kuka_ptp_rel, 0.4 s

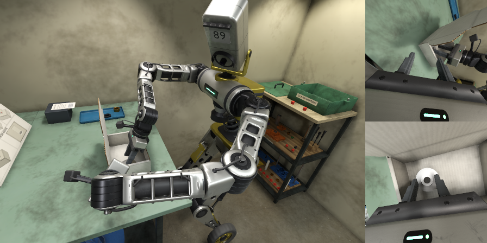R joints 96 3 -109 88 70 -70 91, 495 52 52, 44 1 -90, 1 -100 0, 42. L joints 81 45 -76 56 130 -84 -31, 561 230 148, 1 -77 -64, -64 -50 59, 56. Torso joints 345. Base. Camera 530 660 599, -35 -78 -52, -93 37 7

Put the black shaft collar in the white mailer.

R: PTP_REL {A1 6.26, A2 7.23, A3 3.21, A4 5.70, A5 5.77, A6 -5.68, A7 2.44}
R: GRIP(43.7)
L: PTP_REL {A1 -0.06, A2 -0.16, A3 -0.04, A4 -0.22, A5 -0.03, A6 0.01, A7 -0.09}
